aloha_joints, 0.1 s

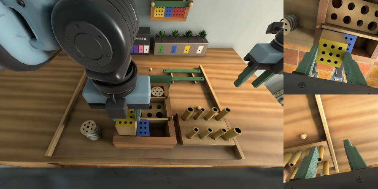R joints 132 66 -88 113 101 -101 49, 448 -341 165, 0 0 -100, -2 -100 0, 49. L joints 146 22 -94 125 114 -81 99, 329 41 171, 0 0 -100, -2 -100 0, 48. Torso joints 381. Base. Head 0 53. Camera 198 0 435, 60 0 -80, 0 -100 0
[2.545, 0.377, -1.647, 2.174, 1.991, -1.410, 1.730, 0.44, 2.313, 1.160, -1.541, 1.977, 1.761, -1.757, 0.853, 0.44, 0.381, 0.000, 0.000, 0.000, 0.000, 0.924]

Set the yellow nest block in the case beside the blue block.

[2.536, 0.375, -1.656, 2.180, 1.975, -1.401, 1.737, 0.35, 2.312, 1.160, -1.541, 1.977, 1.761, -1.757, 0.853, 0.44, 0.381, 0.000, 0.000, 0.000, -0.001, 0.924]
